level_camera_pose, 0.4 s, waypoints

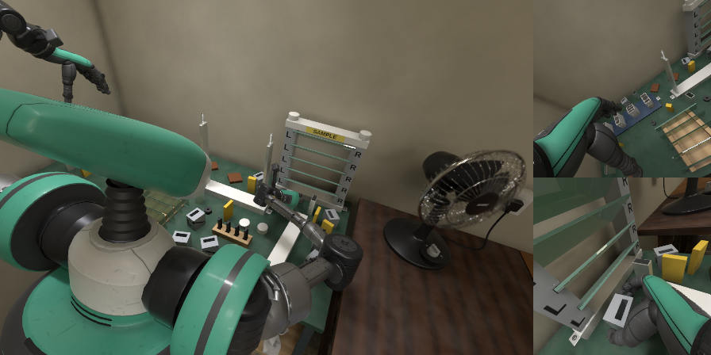R 157 689 772, 2 63 77, 99 11 -12, 62, tips 15 8 124, 23 85 126, 6 85 125, -10 40 66, -22 39 60. L -478 310 703, 0 100 0, -39 0 -92, 96, tips 15 12 123, 21 -106 124, 4 -106 125, -13 -107 122, -28 -104 102. Base. Camera 721, 6 62 78, 99 -10 0
R539672443502563577599511488062t500500500i500500500m500500500r500500500l500500500 L381577426500600500461500408096t500500500i500500500m500500500r500500500l500500500 B500500500

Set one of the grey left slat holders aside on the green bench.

R539672443502563578599511488054t500505500i500495500m500495500r500500499
